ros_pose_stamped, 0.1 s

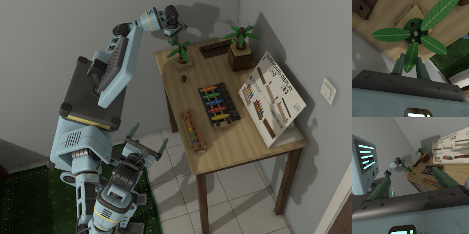R 361 -278 436, 33 94 -7, 86 -33 -39, 110. L 382 692 146, -3 2 -100, -63 -77 0, 29. Base. Camera 573 -1042 1379, -10 66 -74, 99 3 -10
right_pose: {position: {x: 0.3609, y: -0.2778, z: 0.4364}, orientation: {x: -0.668, y: -0.297, z: -0.465, w: 0.499}}
right_gripper: {position: 0.1100}
left_pose: {position: {x: 0.3820, y: 0.6915, z: 0.1456}, orientation: {x: -0.942, y: 0.336, z: 0.016, w: 0.006}}
left_gripper: {position: 0.0290}
base: {forward: 0.0000, left: 0.0000, turn_left: 0.000}

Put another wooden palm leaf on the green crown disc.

right_pose: {position: {x: 0.3609, y: -0.2779, z: 0.4363}, orientation: {x: -0.669, y: -0.296, z: -0.464, w: 0.499}}
left_pose: {position: {x: 0.3817, y: 0.6910, z: 0.1459}, orientation: {x: -0.942, y: 0.336, z: 0.013, w: 0.006}}
left_gripper: {position: 0.0005}
base: {forward: 0.0001, left: 0.0001, turn_left: 0.000}
